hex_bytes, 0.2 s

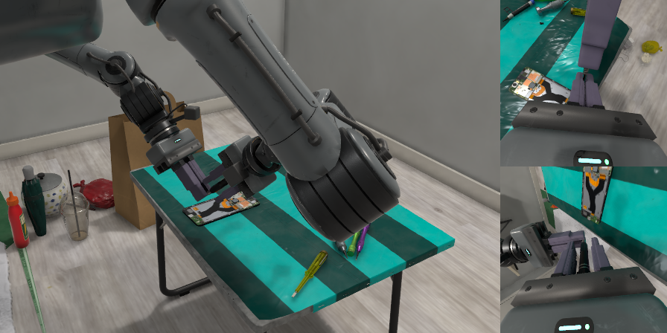R -60 523 900, -59 68 43, 56 73 -39, 30. L -92 547 923, 57 72 -40, -58 0 -81, 6. Base. Camera 637, 0 47 88, 100 0 0

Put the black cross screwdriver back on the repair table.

7FE80368F800800800AD7800800800800800800FFF800800800
